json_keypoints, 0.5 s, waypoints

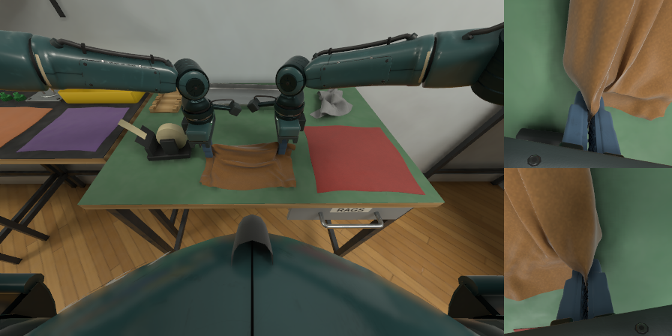R 491 -86 856, 1 0 -100, 100 0 1, 3. L 477 124 856, 3 1 -100, -100 1 -3, 4. Base. Head 0 50. Camera 107 0 1226, 64 0 -77, 0 -100 0
{"right": {"points": [489.6, -85.8, 975.6, 478.9, -86.2, 855.5, 502.1, -86.1, 855.7]}, "left": {"points": [473.4, 122.9, 976.4, 465.4, 124.0, 856.1, 489.2, 123.8, 856.8]}, "base": [0.0, 0.0, 0.000], "head": [0.001, 0.872]}

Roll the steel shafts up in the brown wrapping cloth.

{"right": {"points": [490.3, -85.1, 978.6, 479.1, -85.3, 858.5, 503.5, -85.3, 858.7]}, "left": {"points": [473.6, 122.8, 980.0, 467.6, 123.7, 859.8, 487.6, 123.5, 860.5]}, "head": [0.003, 0.872]}
